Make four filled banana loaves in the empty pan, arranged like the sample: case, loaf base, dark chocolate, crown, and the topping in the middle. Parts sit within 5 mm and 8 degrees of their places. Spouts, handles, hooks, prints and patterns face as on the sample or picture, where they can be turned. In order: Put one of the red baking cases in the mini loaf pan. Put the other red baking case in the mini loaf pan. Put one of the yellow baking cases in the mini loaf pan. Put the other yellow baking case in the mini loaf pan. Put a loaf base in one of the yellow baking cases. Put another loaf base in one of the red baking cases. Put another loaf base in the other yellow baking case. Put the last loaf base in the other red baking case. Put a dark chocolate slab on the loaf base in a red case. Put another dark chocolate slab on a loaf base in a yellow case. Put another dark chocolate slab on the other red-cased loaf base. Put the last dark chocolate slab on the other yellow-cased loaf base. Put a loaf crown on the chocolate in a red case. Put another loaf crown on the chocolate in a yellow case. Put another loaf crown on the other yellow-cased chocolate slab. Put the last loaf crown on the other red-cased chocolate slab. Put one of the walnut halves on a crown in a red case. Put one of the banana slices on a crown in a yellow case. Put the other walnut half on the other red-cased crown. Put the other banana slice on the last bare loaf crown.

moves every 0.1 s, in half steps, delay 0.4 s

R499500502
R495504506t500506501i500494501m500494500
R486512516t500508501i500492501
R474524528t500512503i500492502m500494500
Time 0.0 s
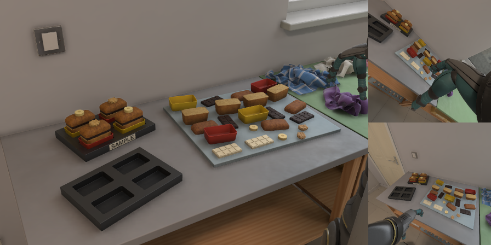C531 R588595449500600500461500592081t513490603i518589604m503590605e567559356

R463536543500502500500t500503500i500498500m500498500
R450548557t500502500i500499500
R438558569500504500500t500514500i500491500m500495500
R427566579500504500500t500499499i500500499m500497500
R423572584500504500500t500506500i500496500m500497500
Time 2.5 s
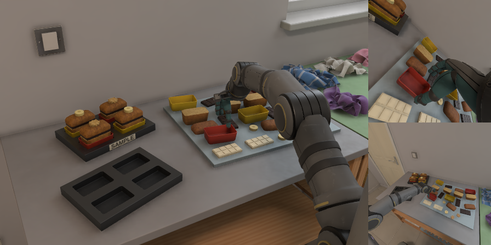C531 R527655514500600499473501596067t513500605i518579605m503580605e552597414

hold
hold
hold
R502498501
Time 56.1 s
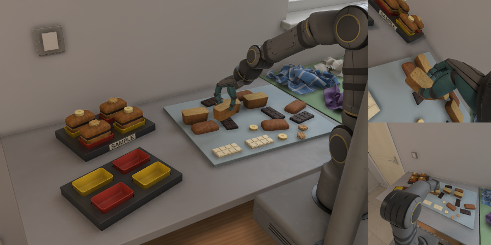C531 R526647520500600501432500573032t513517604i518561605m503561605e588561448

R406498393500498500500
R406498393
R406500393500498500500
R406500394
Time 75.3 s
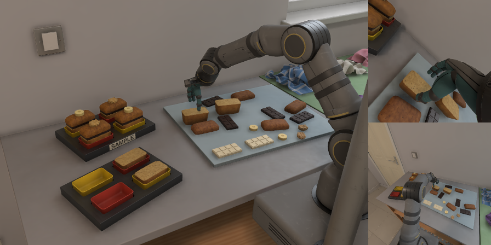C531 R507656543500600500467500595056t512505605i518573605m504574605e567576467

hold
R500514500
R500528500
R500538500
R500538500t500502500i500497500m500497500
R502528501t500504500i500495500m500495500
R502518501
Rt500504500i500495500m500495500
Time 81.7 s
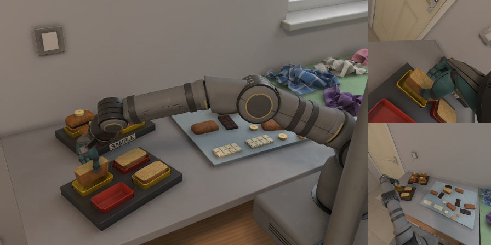C531 R437656454500600500429500571031t512516604i518559605m504560605e536598439

R502514501500500500500t500499500i500501500m500501500
R502504501t500498500i500502500m500501500
Rt500498500i500502500m500502500
Rt500498500i500503500m500503500
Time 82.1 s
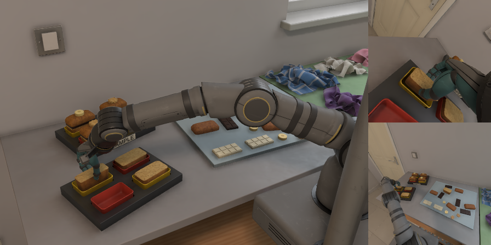C531 R437662455500600500430500571032t512516604i518559605m504560605e535601438

Rt500495500i500507500m500507500
Rt500491500i500510500m500510500
Rt501493500i500509500
Rt501496500
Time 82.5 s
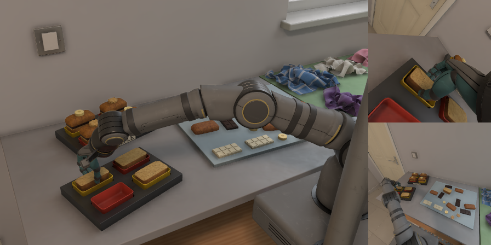C531 R437664454500600500430500571036t512513604i518562605m504562605e535601438

hold
Rm500501500
hold
hold
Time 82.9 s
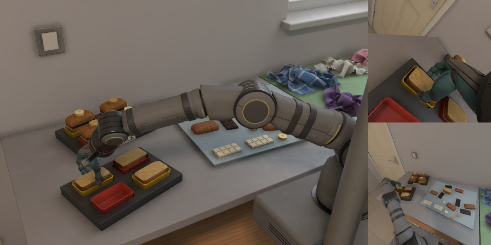C531 R437663454500600500430500571053t512506604i518571605m504571605e535601438

R502484501
R504468505t500499500i500501500m500501500
R516450516500502500500
R533442535500504500500
R557448562500508500500e544424532
R577458584500510500500
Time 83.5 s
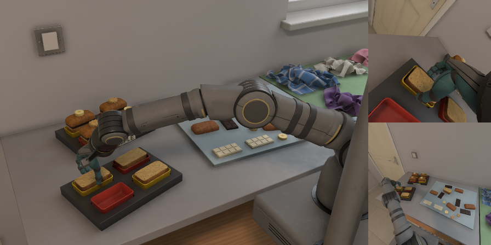C531 R437663454500600500430500571054t513505604i518572605m504572605e535601438

R592474597500512500500
R600484604500514500500
R602492608498516499500
R604496609499518497500
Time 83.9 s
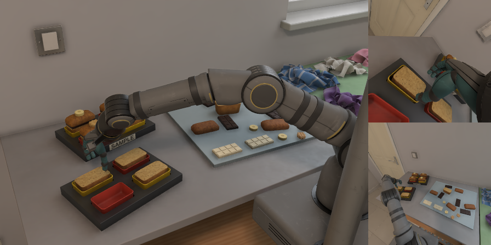C531 R444653462500600500432500573056t513505604i518573605m504573605e541590442

R604498609499518497500
R604498609501518498500
R604498609500518500500
R602498608500520500500
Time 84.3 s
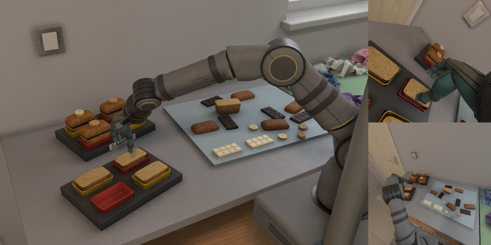C531 R458652477499600500437500578056t513505604i518573605m504573605e549580446

R602500608500520500500
R601500609500520500500
R603500610500520500500
R603498610500520500500
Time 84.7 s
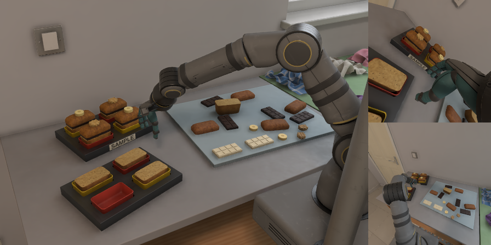C531 R475651495500600500445500584056t513505604i518573605m504573605e558573450

R604498609500520500500
R602498608500520500500
R602498608501518498500
R602500608501518498500
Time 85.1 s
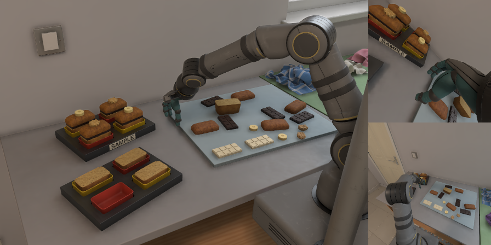C531 R491652513499600500455500589056t513505604i518573605m504573605e565570453

R602500608500516500500
R602502608500516500500
R601502607500514500500
R596506602500512500500
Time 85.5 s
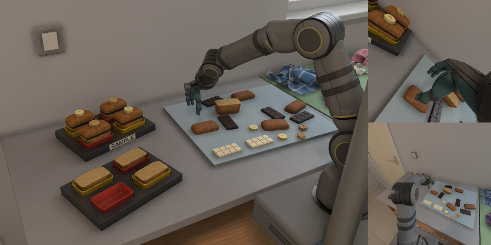C531 R510651532500600500466500594056t513505604i518573605m504573605e571569459

R584510591500508500500
R570512576500506500500
R550518553
R533522535
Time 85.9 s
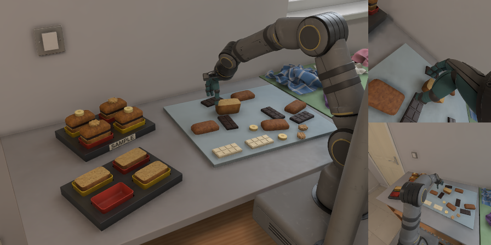C531 R526652550500600500474500597056t513505604i518573605m504573605e575571466

hold
hold
R502502501
hold
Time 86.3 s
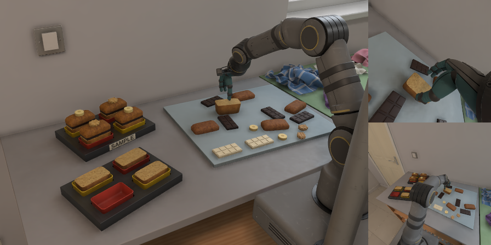C531 R536655560500600500477500597056t513505604i518573605m504573605e578575472

hold
hold
hold
hold
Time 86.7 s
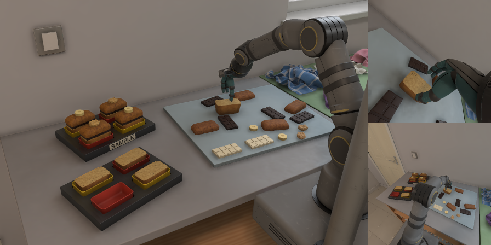C531 R537656561500600500477500597056t513505604i518573605m504573605e578575473

R500500500
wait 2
R500514500
R500530500
R500540500
R499540502t500504500i500497500m500497500
R502528501t500506500i500495500m500495500
R502518501
